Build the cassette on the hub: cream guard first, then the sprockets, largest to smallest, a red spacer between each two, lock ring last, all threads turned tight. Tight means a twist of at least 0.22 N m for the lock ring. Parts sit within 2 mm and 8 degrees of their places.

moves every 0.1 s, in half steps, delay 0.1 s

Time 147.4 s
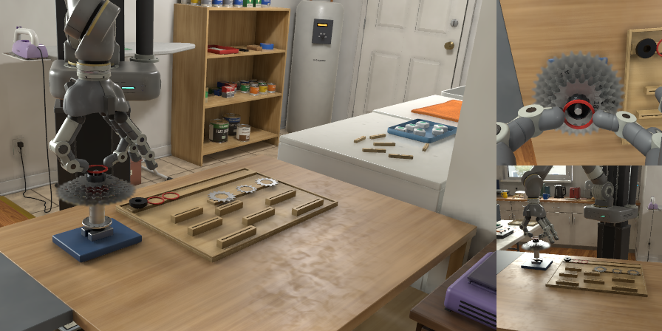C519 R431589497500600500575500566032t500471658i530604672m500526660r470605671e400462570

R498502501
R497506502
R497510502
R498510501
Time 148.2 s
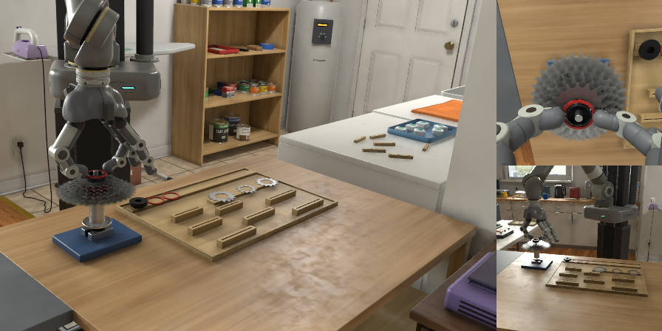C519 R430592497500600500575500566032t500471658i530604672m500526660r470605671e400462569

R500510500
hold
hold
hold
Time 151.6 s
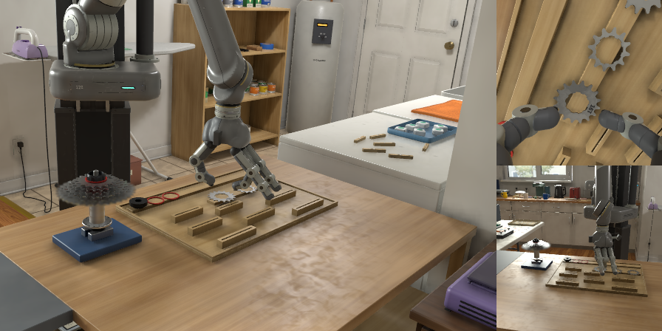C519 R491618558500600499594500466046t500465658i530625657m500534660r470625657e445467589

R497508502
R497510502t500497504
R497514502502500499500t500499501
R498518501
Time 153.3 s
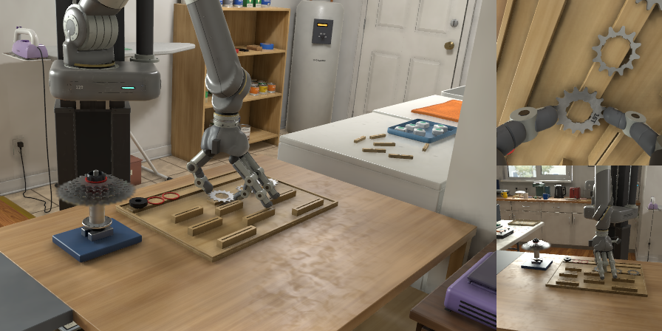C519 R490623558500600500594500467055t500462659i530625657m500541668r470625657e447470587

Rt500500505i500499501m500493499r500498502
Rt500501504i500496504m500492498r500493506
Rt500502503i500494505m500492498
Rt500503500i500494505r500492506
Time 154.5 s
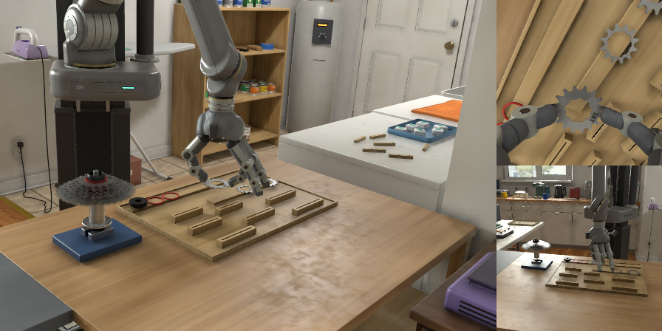C519 R486611554501600500598499480052t500461663i530608669m500536667r470605671e438462588

R429436426501452502500i500492505r500494503
R426442422501452502500
R425446421501452502500i500496502r500497501
R424450419500450500500
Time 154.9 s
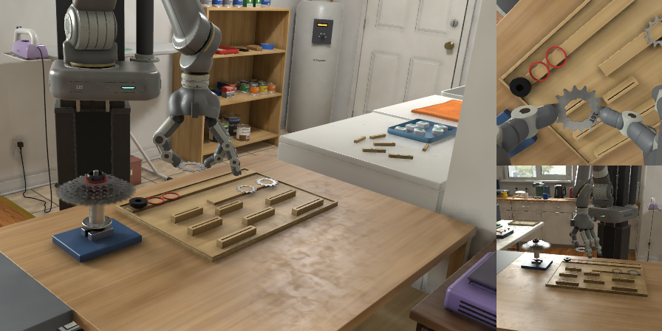C519 R471597538500600500599500516051t500461663i530600675m500536667r470597675e422456586

R421454418500450500500
R420456417500452500500
R420462417501452502500i500499500
R420470417501452502500
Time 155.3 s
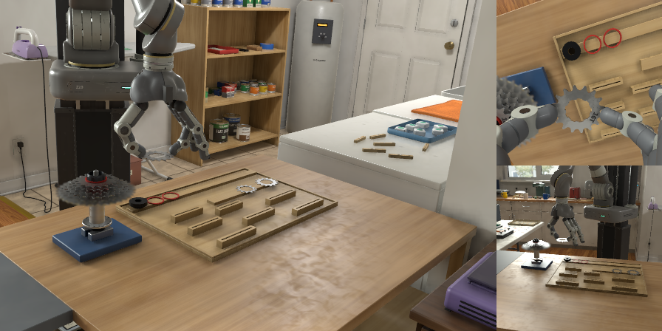C519 R454586520501600500586499551051t500461663i530597675m500536667r470595676e409454582

R420482417500452500500i500498500
R423494422500454500500
R439512437498462501500
R460528457498472501500
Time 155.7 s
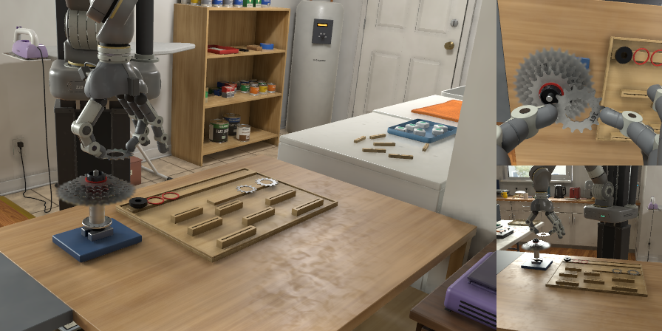C519 R436581503500600501562499578051t500461663i530595676m500536667r470595676e400458575

R481528479498486501500
R493518493498496501500
R500508500
hold
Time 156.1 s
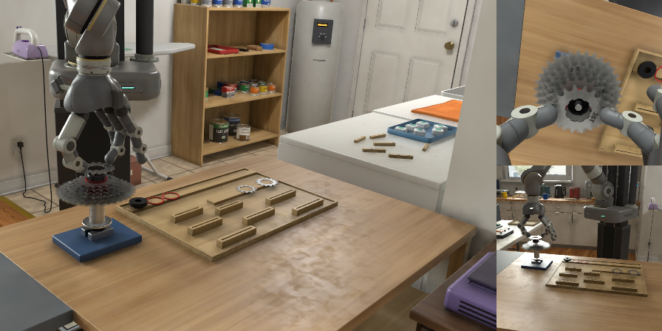C519 R431587497500600501551499586051t500461663i530595676m500536667r470595676e397461570

hold
hold
R500500500
R500504500503498500500
R497506500
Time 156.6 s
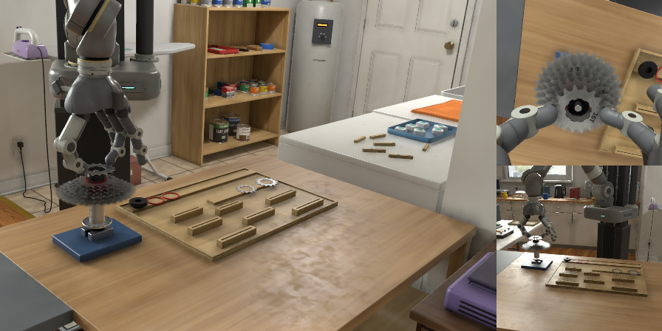C519 R431587497499600501551500586051t500461663i530595676m500536667r470595676e397462570

R497510500
R498510501502500499500
R501510502
R500510500
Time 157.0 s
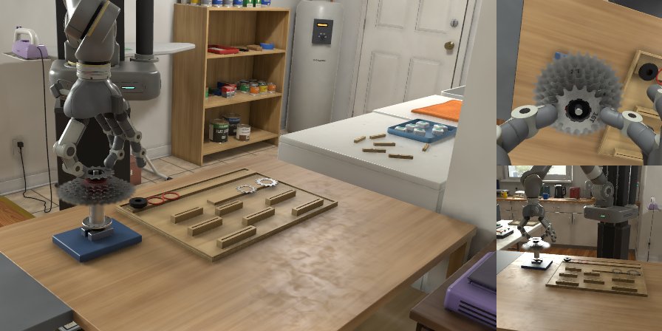C519 R430589497500600502551498586051t500461663i530595676m500536667r470595676e397463568

R500510500
R500506500
hold
hold
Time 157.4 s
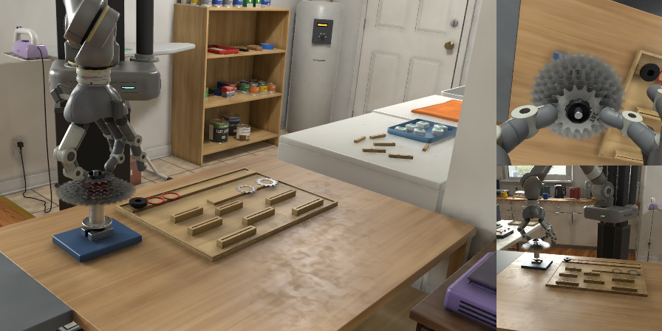C519 R430591497500600503551498586051t500461663i530595676m500536667r470595676e397464567

R500500500
R500502500t500504500i500507497m500495499r500507497
R500500500t500500503i500520489m500501503r500517491
R500498500t500496505i500523486m500505504r500523487
R500494500i500519487m500506505r500519487
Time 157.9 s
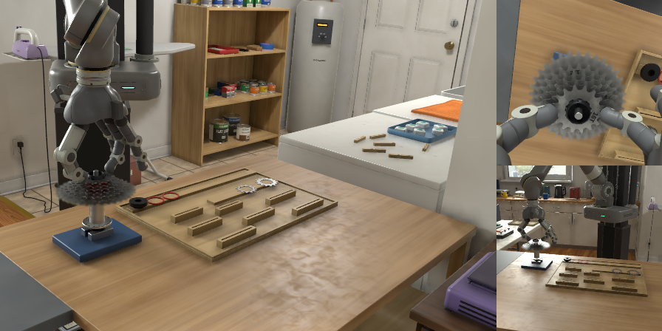C519 R430591497500600503551498586051t500461663i530599674m500536667r470598674e397464567

R500492500t500496503i500513490m500506503r500515489
R500494500m500502501
hold
hold
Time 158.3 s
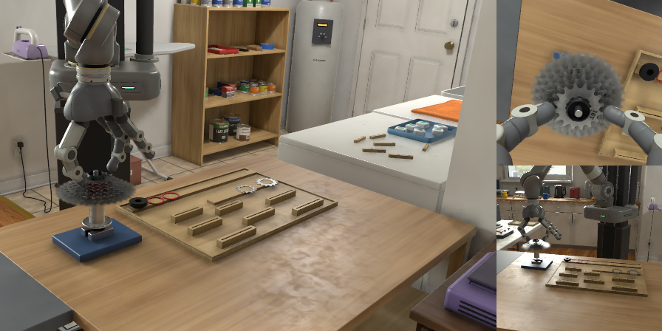C519 R431590497500600502551498586062t500457669i530623658m500542672r470623659e397463568

Ri500501499
R501498502t500502498m500496494
R501488504500496500500t500505492m500495493
R506480513500492500500m500496492
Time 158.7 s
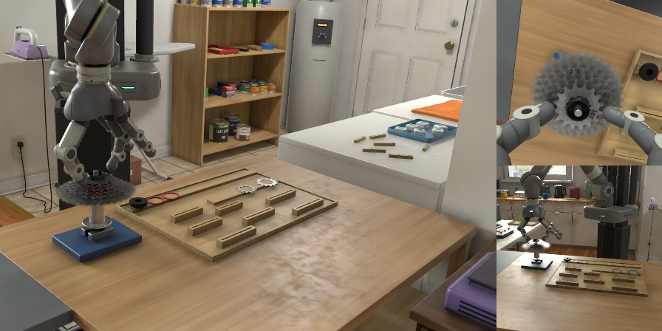C519 R431589497500600503550498586058t500458668i530624657m500539669r470624657e397463568

R517476535500480500500m500496493
R530478560500466500500t500501497m500497495
R542498585500456500500t500500498
R550522599500450500500t500501498
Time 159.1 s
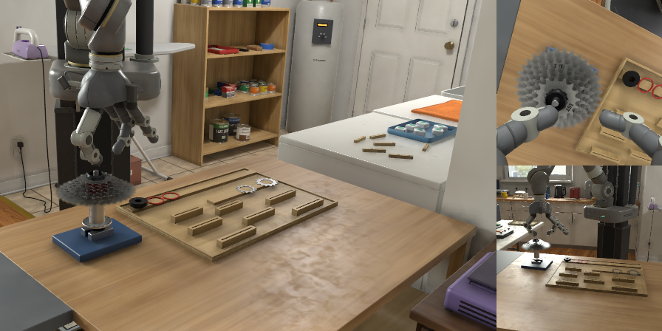C519 R435585506499600502533498595048t500463660i530625657m500534660r470624657e397459574

R554540602499446498500t500501501m500499500
R553550600499446498500t500500504i500498502m500496499r500498502
R549556598500446500500t500500502i500501500m500499500r500500499
R548562596502446499500t500501499i500500501m500499500
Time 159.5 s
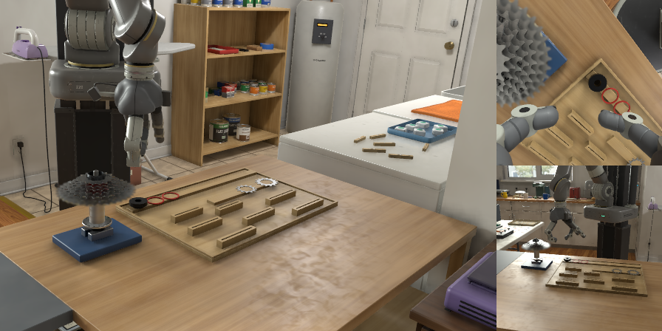C519 R445593526499600500497500600046t500463660i530624657m500533660r470624657e400455579

R546570590500448497500t500502497i500500499m500502501r500501499
R542576585499448498500r500505496
R535580571500452500500i500501499r500505496e557530473
R527580552502460499500r500503497e558536472
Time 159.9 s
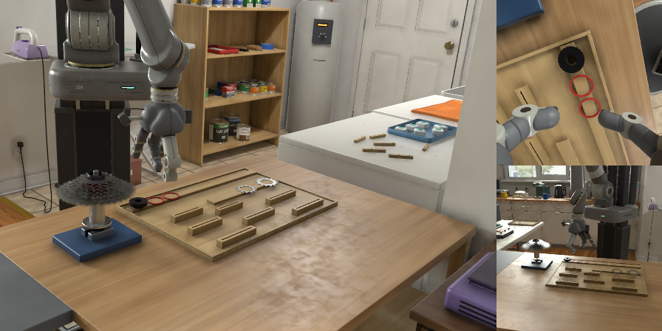C519 R456610548499600500453500588045t500465658i530624657m500533660r470623658e408458576

R515566531500474497500e545534474
R505548514499488498500
R501526504500496500500r500503497
R500512500
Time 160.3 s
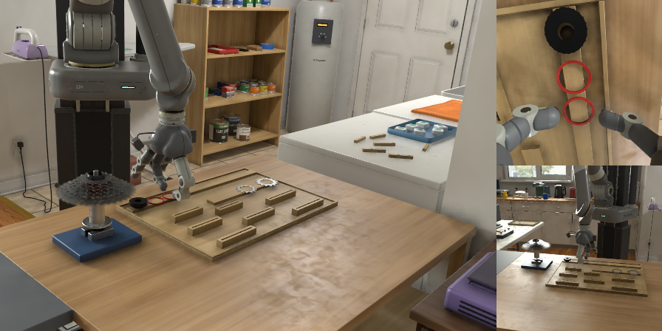C519 R459624554500600500439500579045t500465658i530625657m500533660r470622659e418465570

R499504498
hold
hold
Rt500506500m500495500r500502498
Rt500514500m500488500
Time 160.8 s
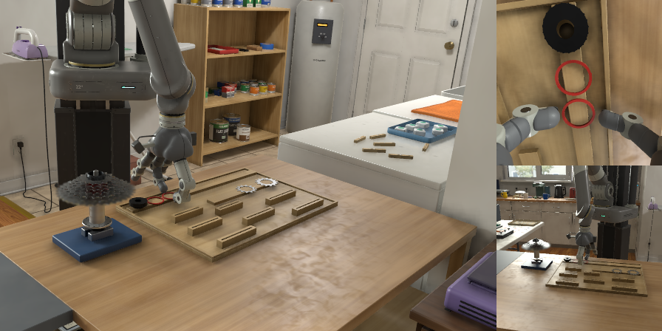C519 R459625554500600500439500579045t500465658i530625657m500533660r470622659e419467569

Rm500488500
Rt500500499m500499499r500503497
Rt500499498i500497503m500496497r500502499
Rt500499498i500493506m500496497r500498502
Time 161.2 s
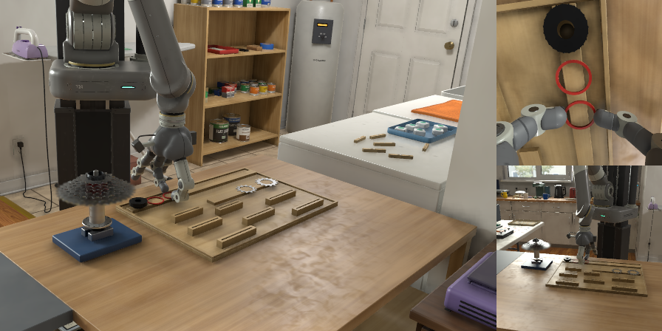C519 R459624554500600500439500579031t500473659i530625657m500528661r470621660e419466570

Rt500502499i500493506m500495498r500495504
R500496500i500492506m500496499r500493506
R499490498t500503499i500492506r500494505
R498474497500502500500i500492506r500495504
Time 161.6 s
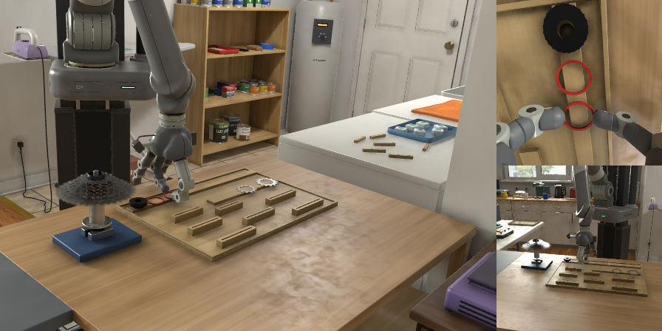C519 R459624554500600500439500579032t500471658i530616664m500526659r470617664e419466570

R496456491500508500500i500492505r500497502
R488434472500516500500t500503499i500493504
R476418451500526500500
R464414430500534500500i500496502
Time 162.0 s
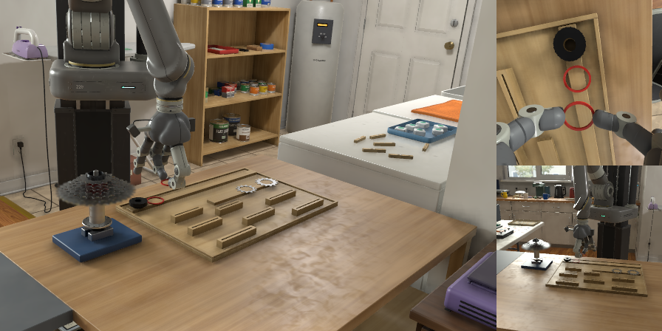C519 R457613549500600500446500584032t500471658i530607670m500526660r470610669e412461573

R456418416500538500500
R454424406500538500500
R450430401500538500500
R447436396500538500500
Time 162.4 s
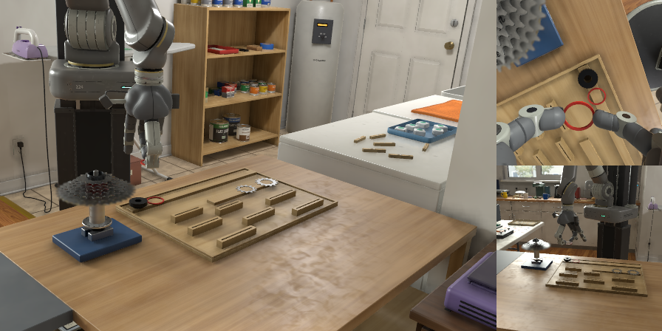C519 R448595531500600500471500596032t500471658i530604671m500526660r470609670e401455579

R447444393500538500500
R447460393500538500500
R447476396500538500500
R457500413500532500500
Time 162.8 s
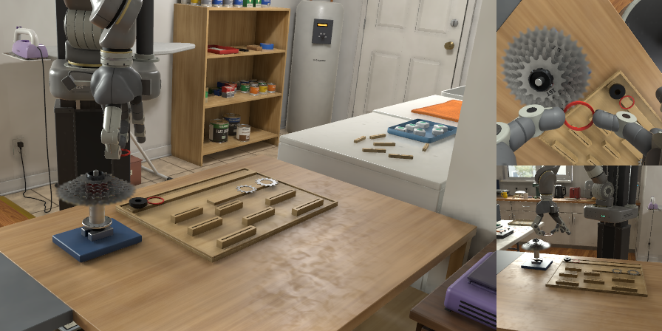C519 R436584508500600500500500600032t500471658i530604671m500526660r470609670e395456577

R469522439498522501500
R484528470498512501500
R496520491
R500510500
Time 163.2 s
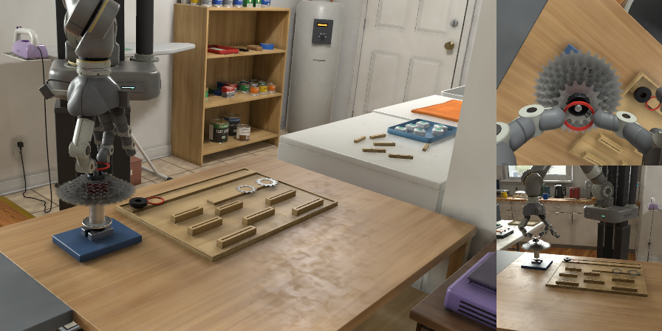C519 R431588497500600501515499599032t500471658i530604671m500526660r470609670e393462569

R500504500498500501500
hold
hold
hold
hold
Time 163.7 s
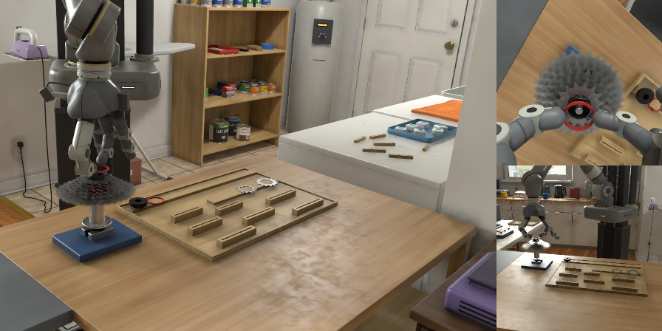C519 R430589496500600500515500599032t500471658i530604671m500526660r470609670e394463568

R501500502
R503500500
hold
hold
hold
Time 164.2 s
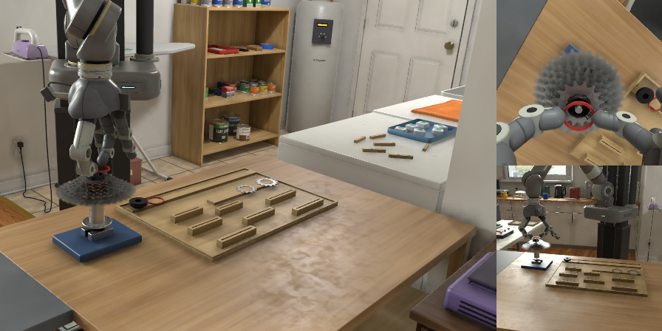C519 R431589496500600500515500599032t500471658i530604671m500526660r470609670e394463568

R496500501
R494502502
R494502502
R496502501
R497502500
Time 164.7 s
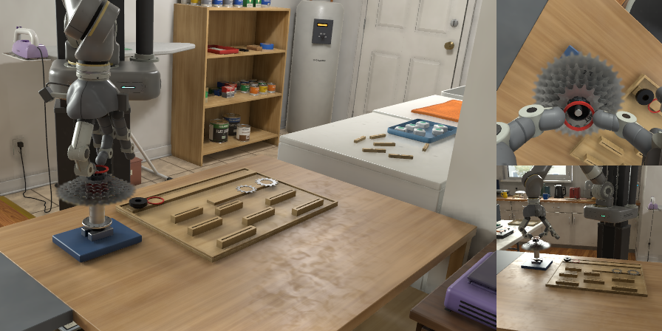C519 R430589497500600500515500599032t500471658i530604671m500526660r470609670e393462568

hold
hold
hold
R500500500502500499500
R497502500
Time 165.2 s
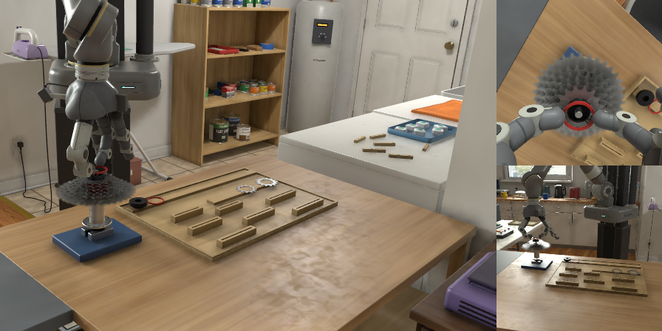C519 R430589497500600500515500599032t500471658i530604671m500526660r470609670e393463568

R497506500
R500508500
R500510500
R500510500
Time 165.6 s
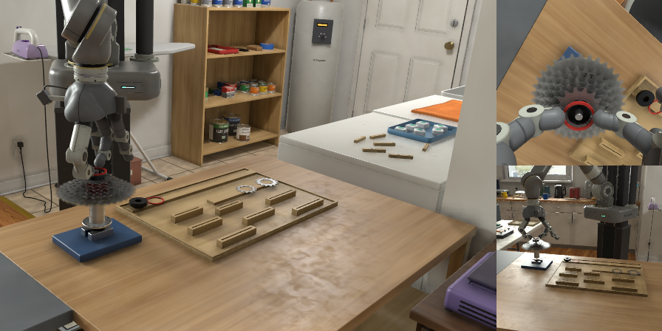C519 R429590497500600501515499599032t500471658i530604671m500526660r470609670e393463567

R500508500
R500506500
hold
hold
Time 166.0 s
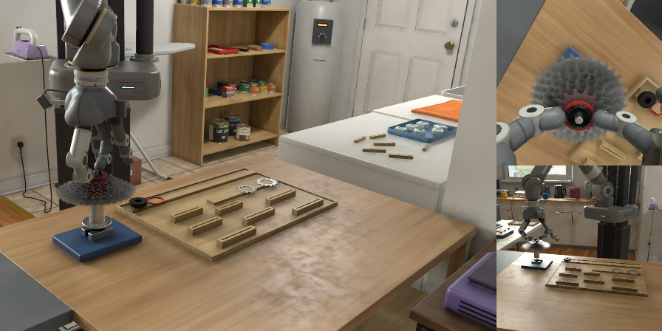C519 R429592497500600501515499599032t500471658i530604671m500526660r470609670e393464567

hold
Rt500502499m500498500r500502498
R500502500t500501500m500499500r500501500
Rt500498500m500502500
Rt500497500m500503500r500502499
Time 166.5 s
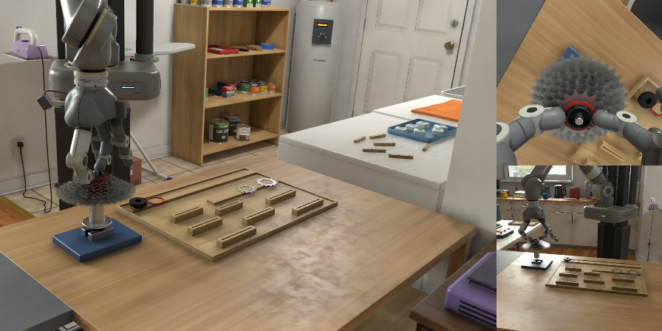C519 R429593497500600501515499599032t500471658i530604671m500527660r470607671e393464567

R501490502t500495501m500505500
R505478507501498502500t500494500i500508496m500505500r500506496
R522464524500494500500i500513492m500504500r500510492
R543458543500490500500i500515489r500512491
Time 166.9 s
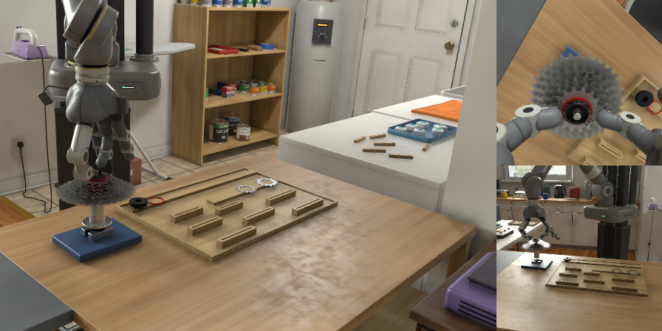C519 R430590498500600501514499599042t500467658i530608669m500532660r470611668e393463568

R566468566500484500500i500512491r500510492
R584488583500480500500i500509493
R589502589500480500500i500505496r500505496
R590510591500480500500i500502498r500503497
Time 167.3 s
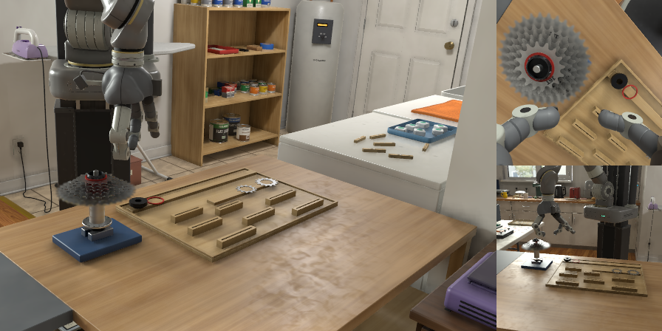C519 R446584513500600500501500600045t500465658i530623658m500533660r470622660e397457576

R588516592500480500500r500502498
R590520591502478499500i500503497r500503497
R589522589502478499500
R589524589502480499500e550506509
